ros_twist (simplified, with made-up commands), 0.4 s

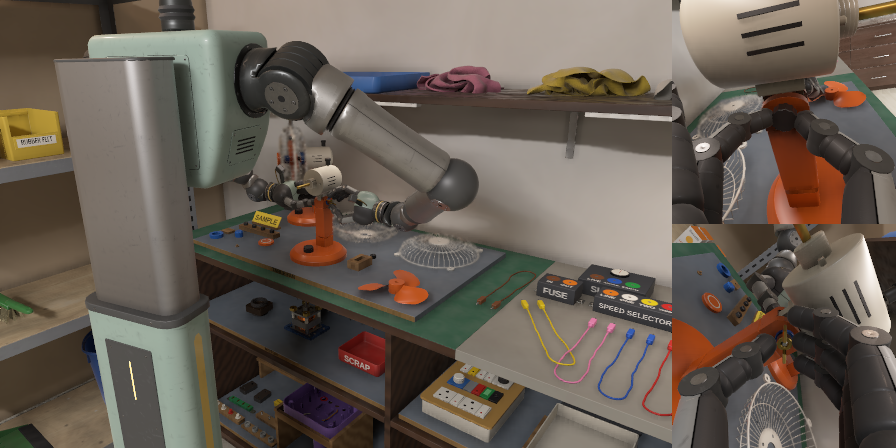R 520 -94 964, 23 97 0, 47 -12 87, 12, tips 0 -15 145, 23 12 146, 0 14 147, -23 14 147. L 551 -9 958, -18 -98 2, -95 17 -26, 14, tips 0 17 144, 23 -87 142, 0 -15 146, -23 -87 142. Base. Camera -755 -717 1369, 85 42 -31, 43 -90 -2

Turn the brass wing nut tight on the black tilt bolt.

right_twist: {linear: {x: -0.005, y: -0.006, z: -0.021}, angular: {x: -0.42, y: -1.76, z: 0.00}}
right_gripper: {position: 0.013}
right_thumb: {thumb_x: 0.000, thumb_y: 0.000, thumb_z: 0.000}
right_index: {index_x: 0.000, index_y: 0.000, index_z: 0.000}
right_middle: {middle_x: 0.000, middle_y: 0.000, middle_z: 0.000}
right_ring: {ring_x: 0.000, ring_y: 0.000, ring_z: 0.000}
left_twist: {linear: {x: 0.000, y: 0.000, z: 0.000}, angular: {x: 0.00, y: 0.00, z: 0.00}}
left_gripper: {position: 0.000}
left_thumb: {thumb_x: 0.000, thumb_y: 0.000, thumb_z: 0.000}
left_index: {index_x: 0.000, index_y: 0.000, index_z: 0.000}
left_middle: {middle_x: 0.000, middle_y: 0.000, middle_z: 0.000}
left_ring: {ring_x: 0.000, ring_y: 0.000, ring_z: 0.000}
cmd_vel: {linear: {x: 0.000, y: 0.000}, angular: {z: 0.000}}
